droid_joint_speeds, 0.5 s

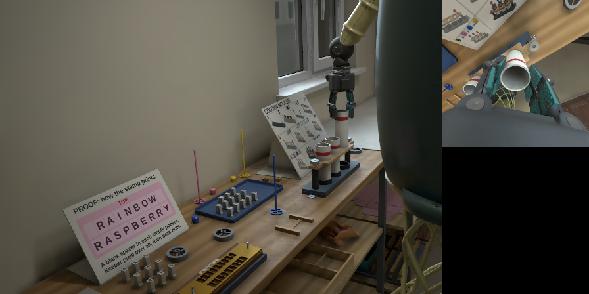R joints 136 38 2 106 127 35 -126, 673 -468 231, 0 0 -100, -56 -83 0, 47. Torso joints 802. Camera -252 756 558, 78 -56 -27, -60 -79 -8

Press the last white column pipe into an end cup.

[-0.18, -0.02, 0.02, -0.05, -0.04, -0.13, 0.04, 0.67, 0.000]
